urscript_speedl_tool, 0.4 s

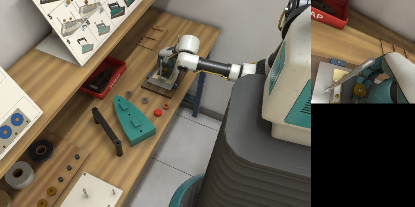R 55 971 945, 0 100 -1, -64 1 77, 19, tips 15 29 124, 24 63 125, 6 63 125, -9 40 59, -21 40 54. Base. Camera 1035, 1 79 61, 100 -1 0

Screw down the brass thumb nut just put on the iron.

speedl(in_tool([0.001, 0.000, 0.000, -0.01, 0.01, 0.89]), a=5)
rq_move(244)
set_thumb([-0.002, 0.000, -0.002])
set_index([0.000, 0.000, 0.000])
set_middle([0.000, 0.000, 0.000])
set_ring([-0.001, 0.001, -0.003])
set_little([-0.001, 0.003, -0.006])
set_base([0.000, 0.000, 0.000])
